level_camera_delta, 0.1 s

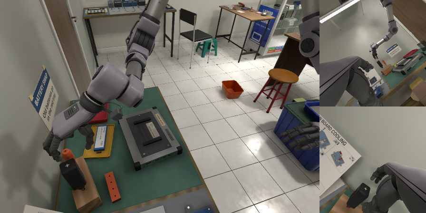R -239 413 287, -18 98 -12, -82 -21 -53, 62, tips 15 8 124, 24 85 125, 5 85 125, -11 40 66, -27 37 60. L 457 497 374, -68 73 -8, 73 68 9, 96, tips 15 12 123, 26 -105 124, 5 -106 125, -16 -106 122, -40 -102 103. Base. Camera 688, 0 66 75, 100 0 0

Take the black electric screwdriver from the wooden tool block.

R500500500500500500499t500500500i500500500m500500500r500500500l500500501 L500500500t500500500i500500500m500500500
